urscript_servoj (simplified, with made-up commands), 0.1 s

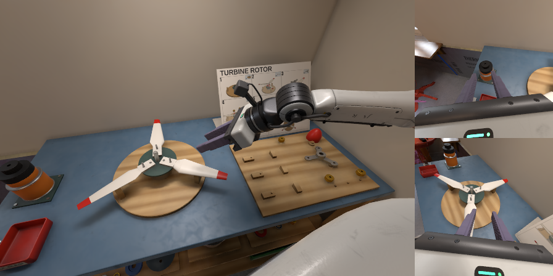R joints 91 81 -94 133 -107 42 20, 465 -205 152, 57 45 -68, 62 -78 0, 46. L joints 96 69 -85 127 -126 77 68, 542 304 226, 74 9 -67, 12 -99 0, 43. Torso joints 378. Base. Head -28 42. Camera 144 -39 493, 66 -35 -67, -47 -88 0
right: servoj([1.5908, 1.4221, -1.6435, 2.3252, -1.8600, 0.7398, 0.3519])
right: rq_move(163)
left: servoj([1.6743, 1.2021, -1.4789, 2.2123, -2.1956, 1.3484, 1.1831])
left: rq_move(169)
set_torso([0.378])
set_base([0.000, 0.000, 0.0000])
set_head([-0.4892, 0.7317])

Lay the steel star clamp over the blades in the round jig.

right: servoj([1.5713, 1.6000, -1.6291, 2.3525, -1.7648, 0.7279, 0.2065])
left: servoj([1.6745, 1.2017, -1.4789, 2.2122, -2.1952, 1.3497, 1.1836])
